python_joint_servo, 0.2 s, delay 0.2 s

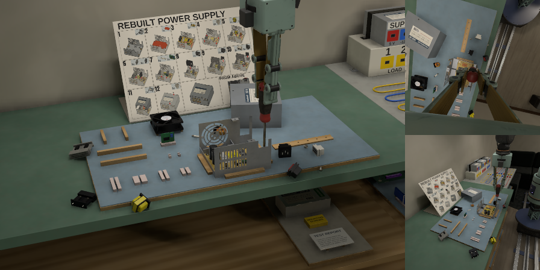R joints -39 38 83 -1 59 148, 710 534 215, 1 -2 -100, -94 33 -1, 30. Torso joints 66. Base. Camera -223 1558 816, 67 -59 -46, -67 -74 -3
arm.servo_j([-0.673, 0.670, 1.440, -0.021, 1.036, 2.592])
arm.gripper.move(0.030)
torso.move(0.066)
base.move(0.000, 0.000, 0.000)

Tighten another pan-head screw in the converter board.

arm.servo_j([-0.671, 0.665, 1.445, -0.020, 1.027, 1.984])
arm.gripper.move(0.021)
